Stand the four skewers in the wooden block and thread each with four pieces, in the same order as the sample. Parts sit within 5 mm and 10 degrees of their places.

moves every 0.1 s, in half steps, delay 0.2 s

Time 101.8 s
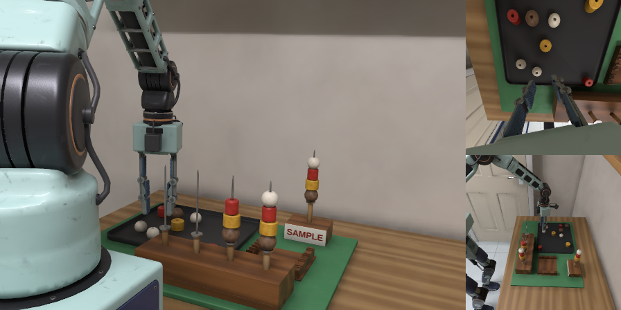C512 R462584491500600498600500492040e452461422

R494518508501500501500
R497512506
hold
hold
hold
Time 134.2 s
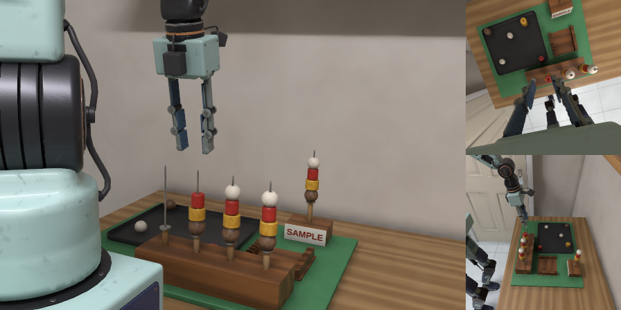C512 R484537454507598516591500458040e454425371

R442580584490500504500
R444586580491500506500
R444588580496500504500
R444590580499500501500
R443590579
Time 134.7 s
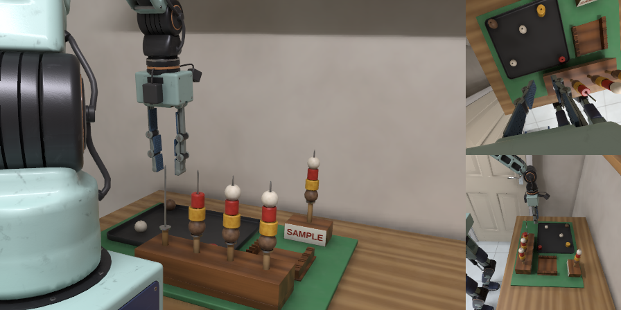C512 R469557477503600506591499458040e444441402

R444588577
R448586573
R457574559
R470558544
R480538528
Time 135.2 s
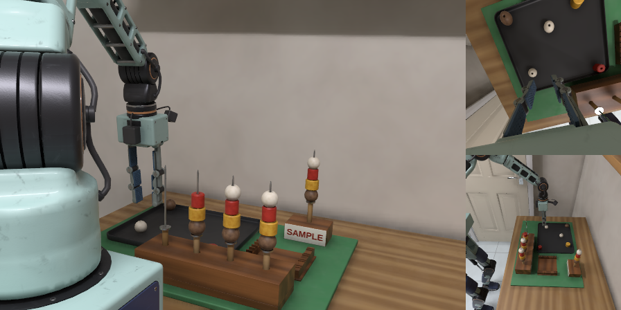C512 R455581497504600505591499458040e438463421

R488526517
R494516511
R497510506
R499504501501500501500
hold
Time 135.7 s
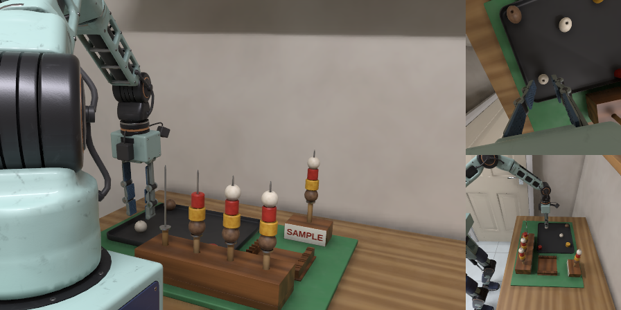C512 R452588502503600506591499458040e437470425

hold
hold
hold
R503516500
R503532500
R500538500
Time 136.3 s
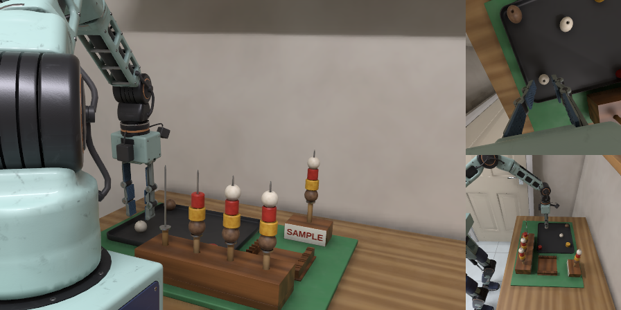C512 R452590502503600507591500458040e438470425

R499534499
R500520500
R500510500
R500504500
hold
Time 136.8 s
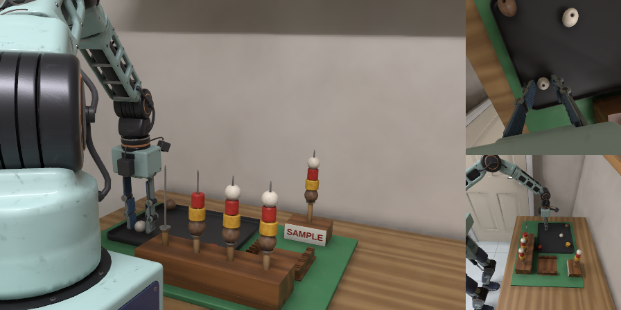C512 R452596502503600507591500458040e438474427

R500500500500500500485
hold
hold
hold
R500500500500500500496
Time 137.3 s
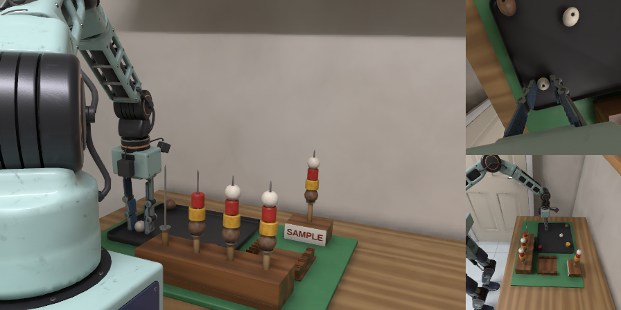C512 R452596502503600507591500458028e438474427

hold
hold
R500474500e492486491
R501444499
R507410487
R522390473
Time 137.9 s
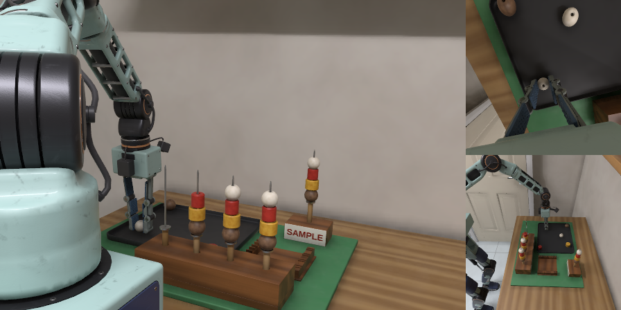C512 R452592502503600507591500458027e437471425

R533386454
R545394434
R556408420
R565418412
R568428406
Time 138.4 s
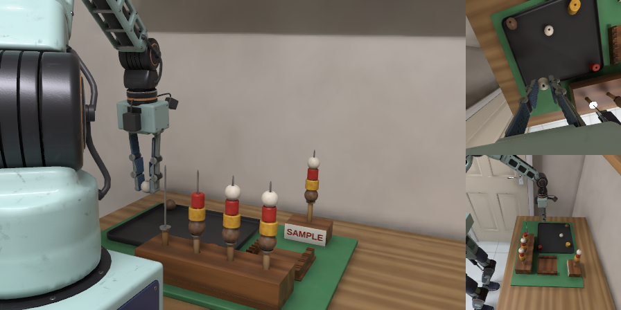C512 R460564490503600508591501458027e442447409

R569434402
R572438399e528444414
R572444402
R559458414
R547474434
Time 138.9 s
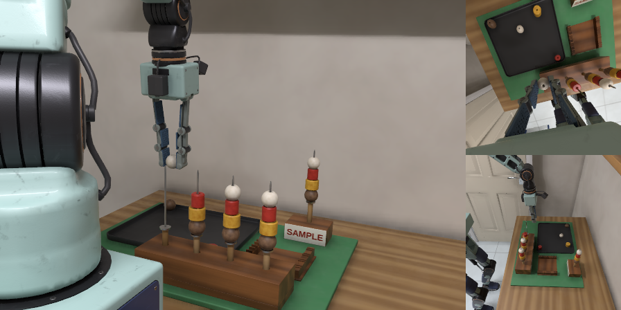C512 R480544461502600508591501458027e451429384

R534488455
R522500471
R510508485
R506508494
R501506499
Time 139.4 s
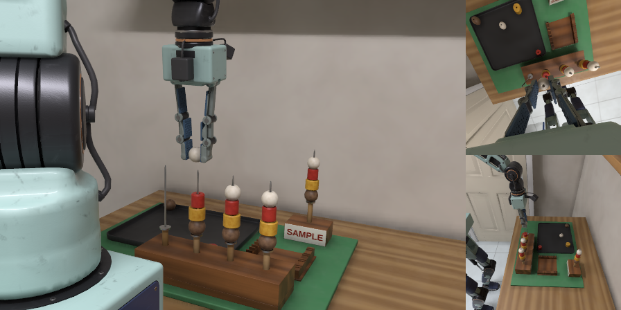C512 R488540449502600507591501458027e455426375

hold
hold
hold
hold
R500506500
R500510500
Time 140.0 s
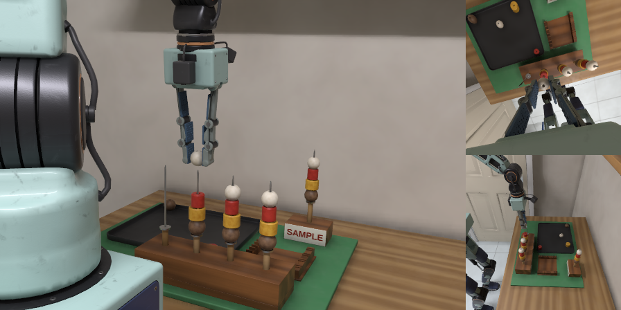C512 R488541449503600507591500458027e455426376

R500514500
R500518500
R500528500
R500538500
R500542500
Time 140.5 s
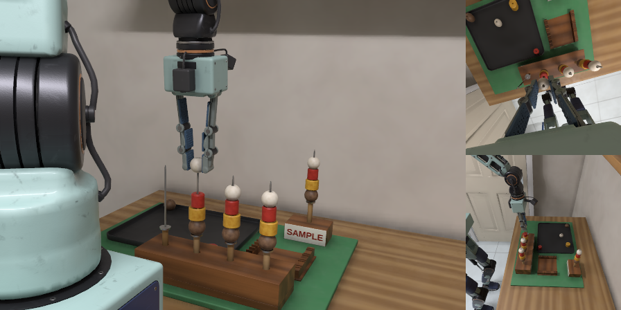C512 R488546449503600507591500458027e454427379

R500540500
R500526500
R500512500500500500514
hold
hold
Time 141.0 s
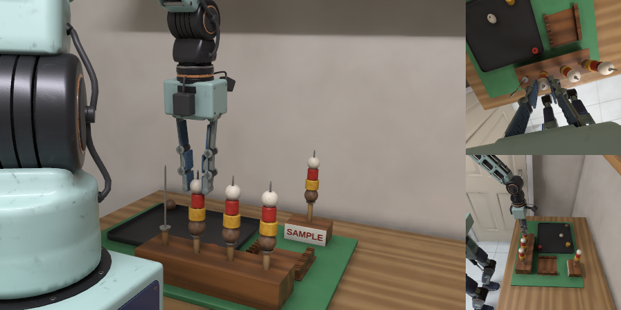C512 R488555449503600507591500458027e454429384

R500500500
hold
hold
R499476501501500499503
R499448507
R493428527504500499500
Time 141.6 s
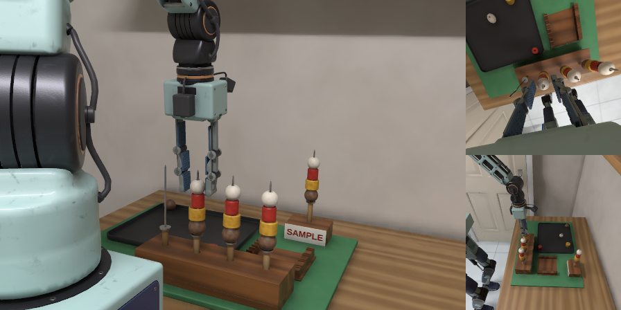C512 R488553449503600507591500458041e454429383

R487426552507500499500
R478458583510500499500
R470498610514500497500
R468536621516500496500e469538577
R468556618518502496500
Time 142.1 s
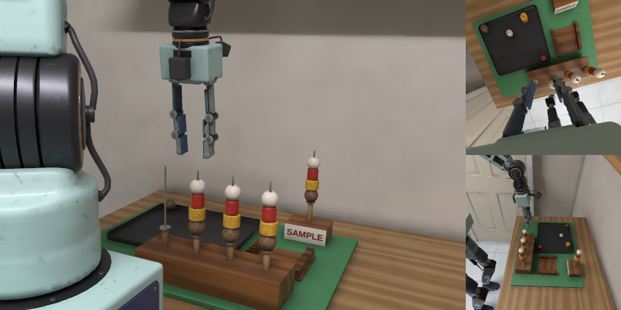C512 R484540466505599515591502458044e452429384

R468564616520502495500
R468568616520500495500
R468570613520500497500
R469570614520500497500
R469570614521500496500
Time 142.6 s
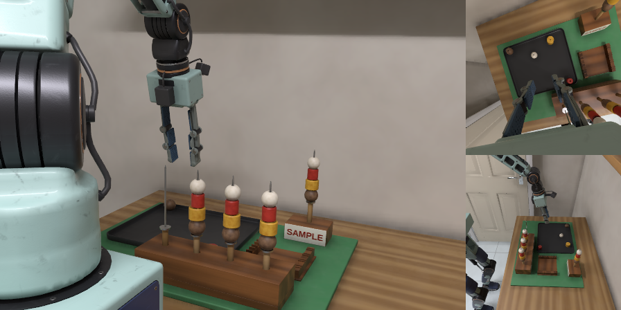C512 R476555495509596528591504458044e445444407

R468572613521500496500
R469574611521502496500
R472570609518502496500
R475562592513500499500
R481552569508498500500
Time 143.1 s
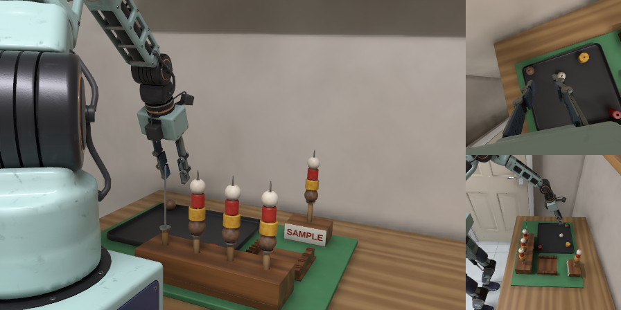C512 R467576529513589544590508457044e440469425

R490536544
R494524528
R497516517503500500500
R499514507
hold
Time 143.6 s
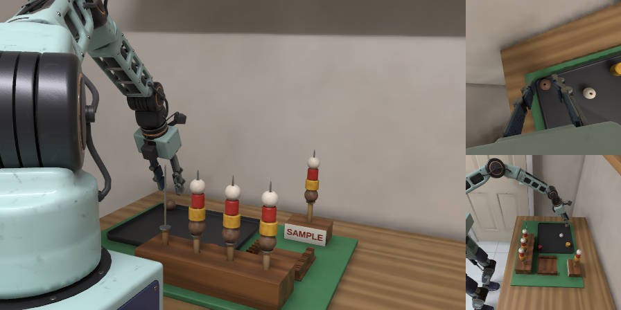C512 R464585541513587547590509458044e440484431

R500502500
hold
hold
hold
R500516500
R500530500
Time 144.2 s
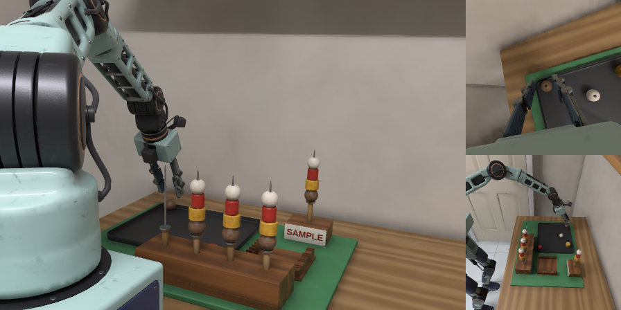C512 R464586541513587548590509458044e440484432

R500536500
R500532500
R501524499
R501512501
hold
